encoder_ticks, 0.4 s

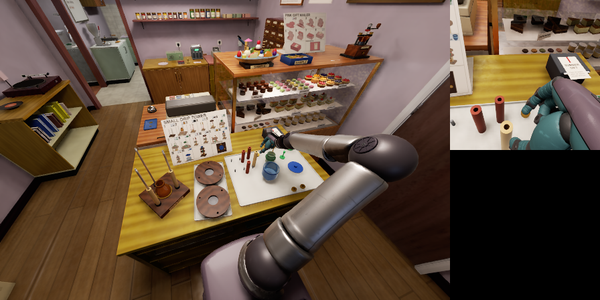R joints 75 45 47 97 3 15 -10, 558 -267 170, 23 41 -88, 86 -51 -1, 22, tips 15 21 124, 15 73 125, 6 44 74, -10 40 66, -21 39 60. Torso joints 704. Base. Camera 20 127 774, 68 -22 -70, -30 -95 0
2905,2563,2588,3157,2081,2221,1937,22,15,21,124,15,73,125,6,44,74,-10,40,66,-21,39,60,704,0,0,2048

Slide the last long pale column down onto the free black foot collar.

2871,2597,2566,3173,2072,2159,1934,22,14,21,124,15,73,125,6,43,74,-10,40,66,-21,39,60,704,0,0,2048
